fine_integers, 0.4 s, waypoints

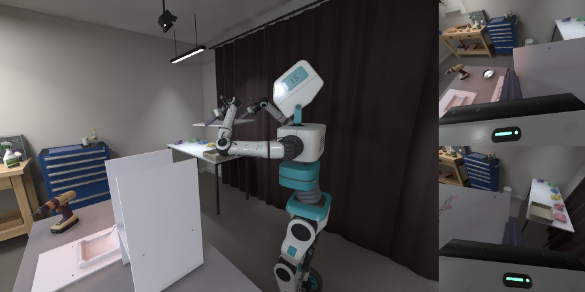R 609 -271 583, 86 -8 -50, -7 -100 4, 0. L 619 163 581, 87 3 -50, 2 -100 -3, 0. Base. Camera -208 1114 703, 59 -78 -22, -80 -60 -3
60926,-27070,58319,26635,-677,15351,0,61875,16318,58094,-26894,-101,-15576,0,0,0,0

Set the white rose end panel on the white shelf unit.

60712,-24672,58668,27038,-31,15834,0,61522,14076,58476,-27282,552,-16058,0,296,0,119
